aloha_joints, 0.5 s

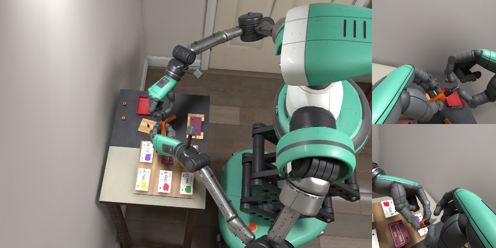R joints 49 45 -45 112 73 -49 8, 504 -25 848, -6 44 -89, 72 64 27, 9, tips 18 30 107, 18 63 108, 6 44 73, -10 40 64, -22 39 58. L joints 28 44 -45 121 18 -31 99, 498 1 820, 15 -87 -46, -98 -17 0, 9, tips 16 -33 125, 25 -57 126, 7 -57 126, -10 -42 57, -20 -38 54. Torso joints 182. Base. Camera 381 687 1988, 3 -52 -85, -99 -11 4
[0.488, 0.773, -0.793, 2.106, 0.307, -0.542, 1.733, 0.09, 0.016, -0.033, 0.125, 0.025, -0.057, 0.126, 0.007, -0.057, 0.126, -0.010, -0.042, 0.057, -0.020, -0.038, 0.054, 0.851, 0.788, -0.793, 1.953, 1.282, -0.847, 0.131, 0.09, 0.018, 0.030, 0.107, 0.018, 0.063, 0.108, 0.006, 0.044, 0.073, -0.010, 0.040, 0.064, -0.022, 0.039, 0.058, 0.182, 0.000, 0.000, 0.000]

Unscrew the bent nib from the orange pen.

[0.488, 0.772, -0.794, 2.106, 0.307, -0.542, 1.733, 0.00, 0.021, -0.075, 0.103, 0.019, -0.035, 0.115, 0.004, -0.035, 0.113, -0.010, -0.042, 0.057, -0.019, -0.038, 0.054, 0.849, 0.718, -0.795, 2.093, 0.783, -1.156, 0.982, 0.08, 0.018, 0.031, 0.107, 0.018, 0.063, 0.108, 0.006, 0.044, 0.073, -0.010, 0.040, 0.066, -0.021, 0.039, 0.060, 0.182, 0.000, 0.000, 0.000]
